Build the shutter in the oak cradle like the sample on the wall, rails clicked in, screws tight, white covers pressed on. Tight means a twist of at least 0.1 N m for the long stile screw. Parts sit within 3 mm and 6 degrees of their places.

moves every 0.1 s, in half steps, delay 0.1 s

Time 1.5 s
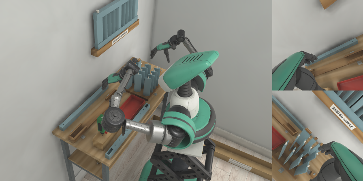C543 R551759607500600500405500531096t515488623i521606624m504606625r487607622l472604602e628775600 L479763533501600499595499469096t515512623i521394624m504394625r487393622l472396602e482729443

hold
R502494500 L500494500e499508502
R502482500e484498504 L502480500e499512506
R502464500e477488507 L501462498500500502500e502506510
R502452500500500502500e477472507 L501450498e506496509
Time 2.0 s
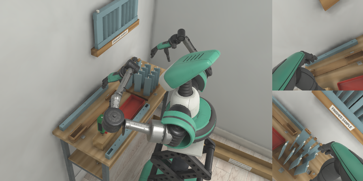C543 R551757607500600500405500531096t515488623i521606624m504606625r487607622l472604602e626774601 L479760533501600499595499469096t515512623i521394624m504394625r487393622l472396602e482730444

R503444497e480462511 L502444500e509492512
R501448498e483462508 L502450500e509486510
R498454500e487460505 L500456500e510482508
R498460500e492462502 L498460500e510480506
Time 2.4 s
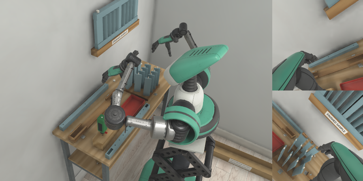C543 R551746607499600500405499531096t515488623i521606624m504606625r487607622l472604602e622767603 L479749533500600499595500468096t515512623i521394624m504394625r487393622l472396602e484728446

R500462500e494466499 L498462500e510482506
R500464500e494466499 L500464498e510484506
R500464500e492468500 L500464498e510486506
R500466500500500498500e488470501 L498468500500500498500e511492510
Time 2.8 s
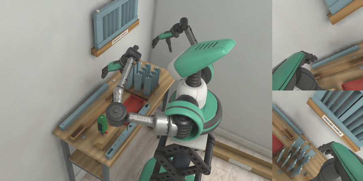C543 R551737607499600500405499531096t515488623i521606624m504606625r487607622l472604602e620760603 L479741533500600499595500468096t515512623i521394624m504394625r487393622l472396602e486724448

R498470500e487474497 L498472500e511496512
R496482501e490486492 L498484500e511506510
Re492498494 Le508514508
hold
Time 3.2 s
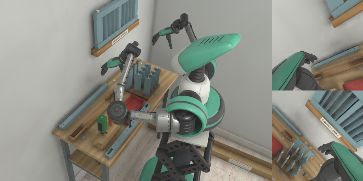C543 R551732607500600500405500531096t515488623i521606624m504606625r487607622l472604602e618754603 L479736533501600499595499468096t515512623i521394624m504394625r487393622l472396602e488723449

hold
hold
hold
hold
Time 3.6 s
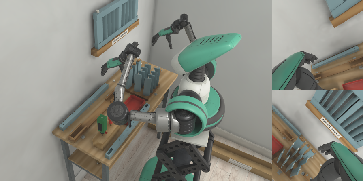C543 R550733607500600500405500531096t515488623i521606624m504606625r487607622l472604602e618755602 L479737533501600499595499468096t515512623i521394624m504394625r487393622l472396602e488725450

Ri501500500r500492501l500499501
Ri502500500m501500500r500462496l502480507
Rm502500500r502438470l505448498
Rm502500500r503449450l507439471
Ri501500500r503477453l505462452
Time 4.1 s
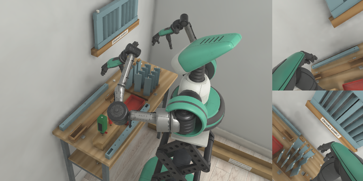C543 R550733607500600500405500531096t515488623i523605624m505606625r487563614l474577609e618755602 L479736533501600499595499468096t515512623i521394624m504394625r487393622l472396602e488725450

Rl502489465
Rr500500492l500501484
hold
Rr500500499 L496500484e498494482
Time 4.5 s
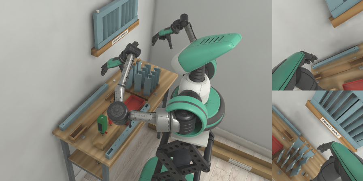C543 R551733607500600500405500531096t515488623i524605624m506606625r490540567l479539562e618755602 L479736533501600499595499468096t515512623i521394624m504394625r487393622l472396602e488725450

Rl500500499 L492502459e492482448
L486504429e492468414
L480508406e498468387
L477504392e510478376
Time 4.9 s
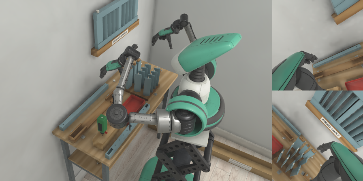C543 R551733607500600500405500530096t515488623i524605624m506606625r490540566l478539560e617755602 L477737526501600499595499468096t515512623i521394624m504394625r487393622l472396602e487722440

L478508388
L478506390500500500500
L476510391
L476508391
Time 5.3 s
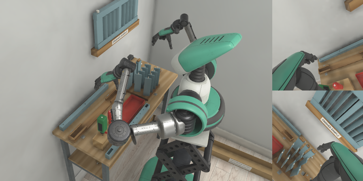C543 R550732607500600500405500530096t515488623i524605624m506606625r490540566l478539560e618755602 L472739503501600500595499468096t515512623i521394624m504394625r487393622l472396602e491721415

L476508389
L476508389
L476508389
L478508390
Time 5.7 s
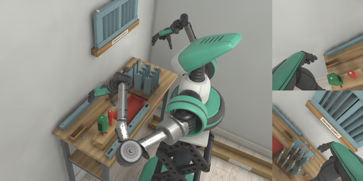C543 R550733607500600500405500530096t515488623i524605624m506606625r490540566l478539560e618755602 L467741480501600500595499468096t515512623i521394624m504394625r487393622l472396602e503722393

L478506390500498500500
L478508390
L476508391
L476508391
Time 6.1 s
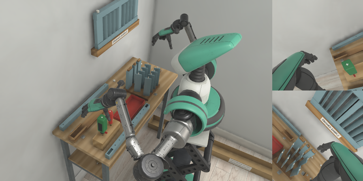C543 R551733607500600500405500530096t515488623i524605624m506606625r490540566l478539560e618755602 L462743457501600500595499469096t515512623i521394624m504394625r487393622l472396602e521719376

L476508391
L476508389
L478510388e572478481
L478508390e557484489
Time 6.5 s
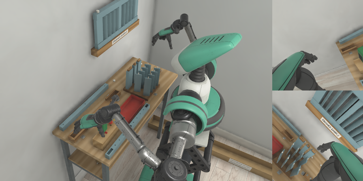C543 R551732607500600500405500531096t515488623i524605624m506606625r490540566l478539560e618755602 L457745434501600500595499469096t515512623i521394624m504394625r487393622l472396602e540711368

L476508391e546486493
L479508402e534494494
L484508424e522496497
L491502451500500502500e514496499
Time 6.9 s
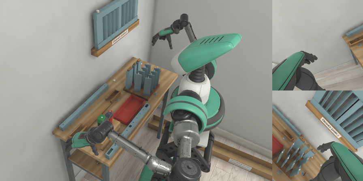C543 R551733607500600500405500531096t515488623i524605624m506606625r490540566l478539560e617755602 L453747412501600501595499469096t515512623i521394624m504394625r487393622l472396602e550709366

L497504478
hold
hold
hold
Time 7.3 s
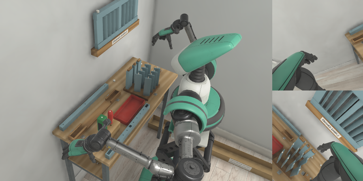C543 R551732607500600500405500531096t515488623i524605624m506606625r490540566l478539560e617755602 L451747405500600501595500469096t515512623i521394624m504394625r487393622l472396602e552709366

L500500500
hold
hold
R496504499498502499500
R491508496494502499500e494506499
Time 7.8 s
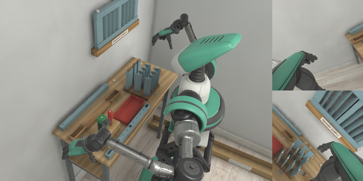C543 R550733607500600500405500531096t515488623i524605624m506606625r490540566l478539560e617755602 L451747406500600501595500469096t515512623i521394624m504394625r487393622l472396602e551709366

R485514495492504500500e487510497
R480518492489504498500e485512497
R473524490489506498500e483512496
R468528485487506497500e481516496
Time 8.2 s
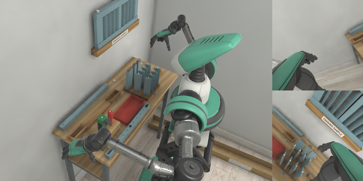C543 R547736606501600493406503533096t515488623i524605624m506606625r490540566l478539560e615756602 L451747406500600501595500469096t515512623i521394624m504394625r487393622l472396602e551708366

R463530482485506497500e476516495
R458534477483506496500e472518494
R452536472481508496500e468522493
R447538465481508496500e463522492
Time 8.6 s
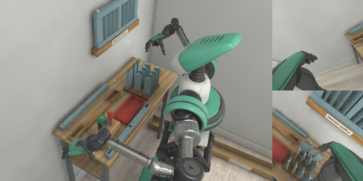C543 R539742601503598482407510536096t515488623i524605624m506606625r490540566l478539560e611759601 L451747406500600501595500469096t515512623i521394624m504394625r487393622l472396602e551708366

R443542458480508494500e459522491
R439542451482508492500e455520490
R437542441482506492500e452520489
R437540433484506492500e450518487
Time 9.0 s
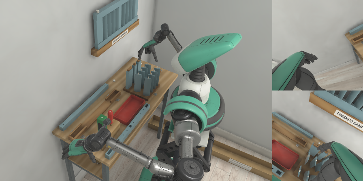C543 R527751591507594468410520540096t515488623i524605624m506606625r490540566l478539560e602764600 L451747406500600501595500469096t515512623i521394624m504394625r487393622l472396602e551708366

R437542424486506491500e445518486
R437540416488506491500e443516485
R439538407491504490500e441512483
R442536403494504491500e440508481
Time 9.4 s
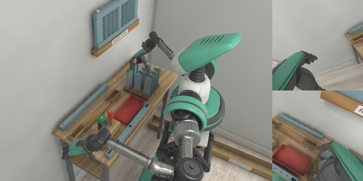C543 R514759574512590458414531540096t515488623i524605624m506606625r490540566l478539560e591767597 L451747406500600501595500469096t515512623i521394624m504394625r487393622l472396602e551709366

R449536397496504491500e440506481
R454536394500502492500e440502481
R462534392504502493500e440498479
R469534392507502494500e442494479
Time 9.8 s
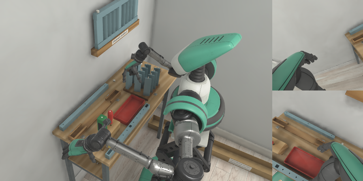C543 R503766553518589457417537541096t515488623i524605624m506606625r490540566l478539560e577768593 L451747406500600501595500469096t515512623i521394624m504394625r487393622l472396602e551708366

R477534394507502496500e442492479
R484534399510500500500e444488480
R492536403513500501500e446486480
R498536412515500503500e448482479
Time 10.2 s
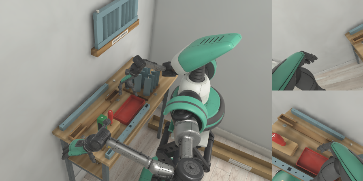C543 R499774532520591463418536545096t515488623i524605624m506606625r490540566l478539560e565766589 L451747406501600501595500469096t515512623i521394624m504394625r487393622l472396602e551709366

R502538421517500504500e452480480
R506538431518500506500e456478479
R508538439518500508500e459478481
R510538448516498508500e463478484
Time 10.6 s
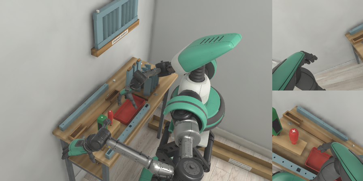C543 R500782516517595475417527549096t515488623i524605624m506606625r490540566l478539560e554762585 L451747406500600501595500469096t515512623i521394624m504394625r487393622l472396602e551708366

R513538458517498510500e466478485
R513536468517500510500e470478486
R511534477515498511500e473478488
R508530484512498509500e477480489
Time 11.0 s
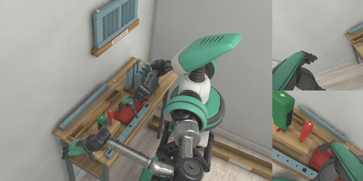C543 R502790508510599487415515551096t515488623i524605624m506606625r490540566l478539560e547757581 L451747406501600501595500469096t515512623i521394624m504394625r487393622l472396602e551708366

R509528488512498509500e479482489
R508524490511498510500e481484490
R505520495510498508500e486486493
R503516497508500506500e488488494
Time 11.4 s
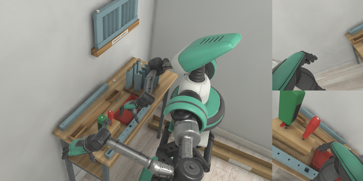C543 R503796506503600496414505551096t515488623i524605624m506606625r490540566l478539560e542753579 L451747406500600501595500469096t515512623i521394624m504394625r487393622l472396602e551708366

R504512499505500505500e491490496
R502508501503500503500e496494499
R502504500
R500500500
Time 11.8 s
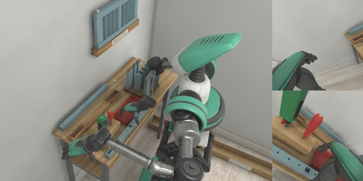C543 R503798506500600500414500551096t515488623i524605624m506606625r490540566l478539560e540751578 L451747406501600501595500469096t515512623i521394624m504394625r487393622l472396602e551709366

hold
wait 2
R502502500t500504501i500493501m500496500
R502506500t500510501i500487501m500490500
R502508500500498500500t500511501i500486500m500488500
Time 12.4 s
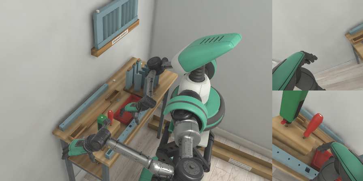C543 R504799506500600500414500551096t515490624i524600625m506604625r490540566l478539560e540751578 L451747406501600501595500469096t515512623i521394624m504394625r487393622l472396602e551708366

R502510500t500513500i500489500m500488500
R504512499t500512500i500488500m500488500
R504514499t500512500i500487500m500488500
R501514498500498500500t500513500i500490500m500488500
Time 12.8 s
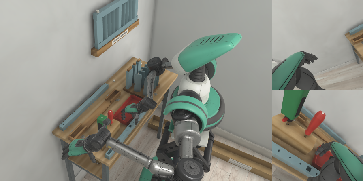C543 R504801506500600500414500550063t515507624i524583625m506587625r490540566l478539560e541752578 L451747406500600501595500469096t515512623i521394624m504394625r487393622l472396602e551708366

R501516498m500494500
R501518498t500503500m500495500
R501518498t500502500m500496500
R500516498t500507499i500495499m500495499r500500499l501500499
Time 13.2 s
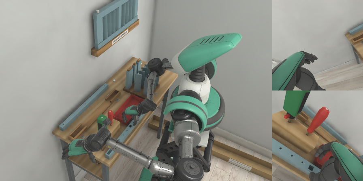C543 R504805505500600500413500549045t515517624i524576625m506578625r490540566l478539560e542754578 L451747406500600501595500469096t515512623i521394624m504394625r487393622l472396602e551708366

R500516498t500501500i500499500m500499500r499500500
R500514498498498500500t500499500i500501500
R501512498
R502510500t500499500
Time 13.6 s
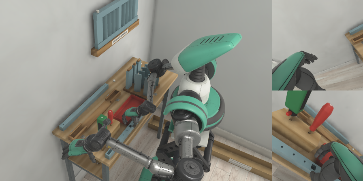C543 R504808505500600499413501549041t515519624i524574625m506575625r490540566l479539559e542755577 L451747406500600501595500469096t515512623i521394624m504394625r487393622l472396602e551708366

R500508500
R500506500
R500504500
R500504500
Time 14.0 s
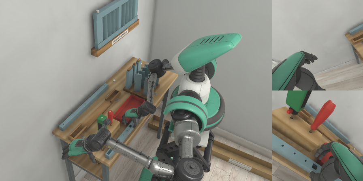C543 R504810505500600499413501549042t515518624i524575625m506575625r490540566l479539559e543756577 L451747406500600501595500469096t515512623i521394624m504394625r487393622l472396602e551708366

hold
hold
hold
R501512504502502501500e498498499
R501526506
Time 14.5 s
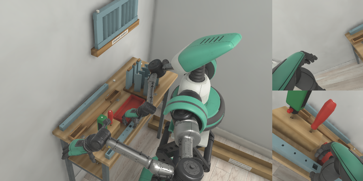C543 R504810505500600499413501549042t515518624i524575625m506575625r490540566l479539559e543756577 L451747406500600501595500469096t515512623i521394624m504394625r487393622l472396602e551708366

R501532504
R500532502
R500530502
R500526502
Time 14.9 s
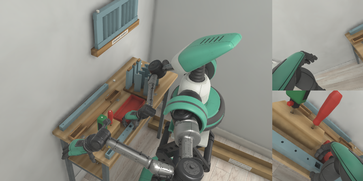C543 R504816506499600500413500550042t515518624i524575625m506575625r490540566l479539559e544757577 L451747406500600501595500469096t515512623i521394624m504394625r487393622l472396602e551708366

R500516502
hold
hold
hold
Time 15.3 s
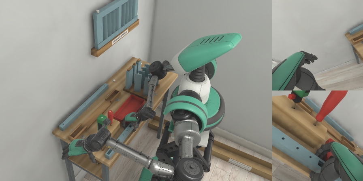C543 R504820506499600500413500550042t515518624i524575625m506575625r490540566l479539559e544759576 L451747406500600501595500469096t515512623i521394624m504394625r487393622l472396602e551708366

R500500500t500505500i500496500m500495500
hold
Ri500496500m500495500
R500498500t500504500i500496500m500495500
Rt500504500i500496500m500495500
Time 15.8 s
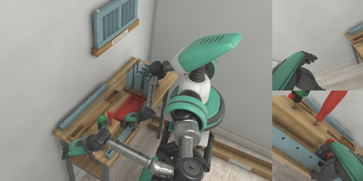C543 R504820506499600500413500550032t515523624i524571625m506570625r490540566l479539559e544759576 L451747406500600501595500469096t515512623i521394624m504394625r487393622l472396602e551708366

Rt500504500i500496500m500495500
Rt500504500i500496500m500495500
Rt500499500i500496500m500499500
Rt500501500i500501500m500498499
Rt500509498i500498499m500495498r500500499
R502496500t501516496i499495498m500493497r501500497l500500498
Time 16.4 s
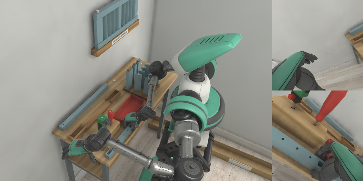C543 R504820506499600500413500550026t515524625i524566625m506565626r490540566l479539559e544758576 L451747406500600501595500469096t515512623i521394624m504394625r487393622l472396602e551708366

R500476500t502520494i499491497m500490496l501500497
R498448499i499492498r500500497e486480503
R498418499i499492498r500500497l501501497e481470507
R498396500500500498500t501518495r500500497e481466508
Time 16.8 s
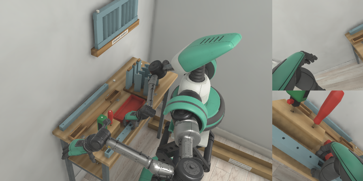C543 R504815506499600500413500550023t516527624i524565625m507565625r490540563l479539557e543757577 L451747406501600501595500469096t515512623i521394624m504394625r487393622l472396602e551708366

R495386503499500496500r500500497l500500498e481464508
R491384504497500495500r500500497l500500498e476446510
R487384507496500493500e468418514
R482382510496500493500e467394518
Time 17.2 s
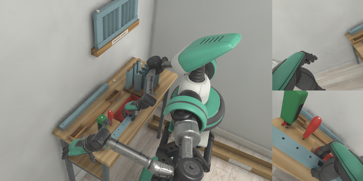C543 R503793506501600499413502549023t515527624i524565625m507565625r491540559l479540554e539749579 L451747406500600501595500469096t515512623i521394624m504394625r487393622l472396602e551709366

R477384516494500491500r499501499l500501498e476382522
R472390519494500491500e489380523
R461404526494500491500e504384524
R448424533494500491500r500501499l500501499e514410523
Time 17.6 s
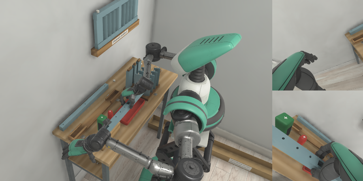C543 R499770509507600496413508549023t516527624i524565625m507565625r490540558l479541552e534725583 L451747406501600501595500469096t515512623i521394624m504394625r487393622l472396602e551709366

R431452541494500491500e515454519
R416480546496500491500e509488512
R407512549496500493500r500502499e503506505
R405534549497500495500
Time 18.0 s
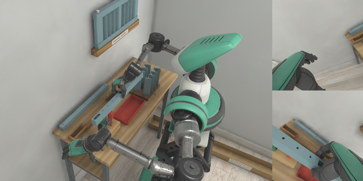C543 R486759517514599492414516548023t515527624i524565625m507565625r490541557l478542551e537714587 L451747406500600501595500469096t515512623i521394624m504394625r487393622l472396602e551708366

R411554548
R420568543500500498500e491544488
R427580540e490548484
R433586536e492542483
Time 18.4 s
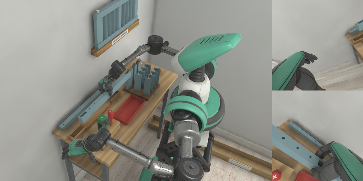C543 R467769526518598490415521548023t515527624i524565625m507565625r490543556l478542551e536719586 L451747406500600501595500469096t515512623i521394624m504394625r487393622l472396602e551708366

R440592533e491540479
R447598529500500500500e490542474
R458604522e491546471
R469602518e491544471
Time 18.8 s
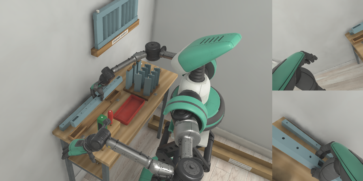C543 R454787533519598489415522548023t515527624i524565625m507565625r490543556l478542551e533728581 L451747406500600501595500469096t515512623i521394624m504394625r487393622l472396602e551708366

R481584508
R493556504
R500534500
R502520500 L502498500
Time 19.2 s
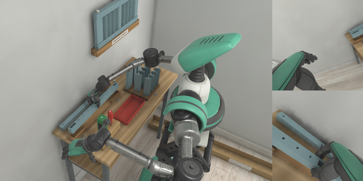C543 R449804535519598489415522548023t515527624i524565625m507565625r490543556l478542551e532735576 L451747406501600501595500469096t515512623i521394624m504394625r487393622l472396602e551708366

R501510498
hold
hold
hold
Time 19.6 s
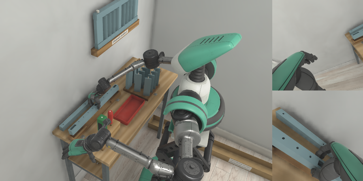C543 R449807535518598489415521548023t515527624i524565625m507565625r490543556l478542551e532737575 L451747406500600501595500469096t515512623i521394624m504394625r487393622l472396602e551708366

R506512499501500504500
R508522498501498506500
R508526498
R500520502500500502500
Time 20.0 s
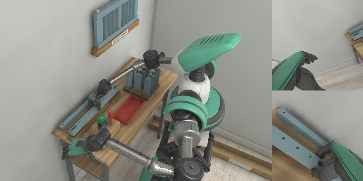C543 R450810535516598490414519548023t515527624i524565625m507565625r490543556l478542551e533738576 L451747406501600501595500469096t515512623i521394624m504394625r487393622l472396602e551708366

R495514503503500503500
R493510504506500509500
R498510500510500518500
R506514499514500525500
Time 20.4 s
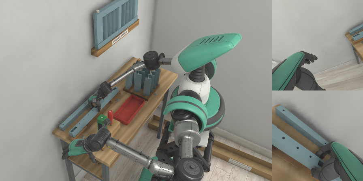C543 R449813535513599492414516548023t515527624i524565625m507565625r490543556l478542551e533739575 L451747406500600501595500469096t515512623i521394624m504394625r487393622l472396602e551708366

R508516498514500523500
R508516498510500516500e503504503
R505510497504500509500
hold
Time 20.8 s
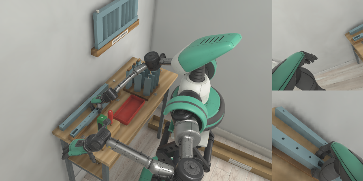C543 R450817535498600500413498549023t515527624i524565625m507564625r490543556l478542551e535741577 L451747406501600501595500469096t515512623i521394624m504394625r487393622l472396602e551708366

R501500498
hold
Rt501514497i499495499m499493498
Rt500505499i500498499m500498499
